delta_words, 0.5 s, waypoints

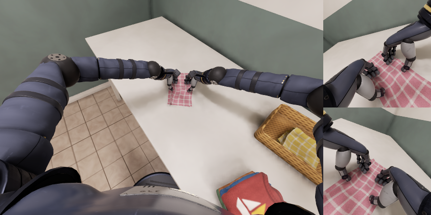R 149 539 512, -28 96 4, -12 -7 99, 42, tips 15 18 124, 21 75 125, 4 74 125, -13 75 122, -27 76 109. L 69 539 520, 28 96 -5, -39 7 -92, 42, tips 16 -18 124, 21 -74 125, 4 -74 125, -13 -75 121, -28 -75 109. Base. Head 8 56. Camera 556, 0 83 56, 100 0 0

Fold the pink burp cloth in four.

R down 2 tipaway 1 close 16t500508500i500492500m500490500r500489500l500490500 L down 1 away 1 tipaway 1 close 16t499492500i500510500m500510500r500510500l500511500 B500500500
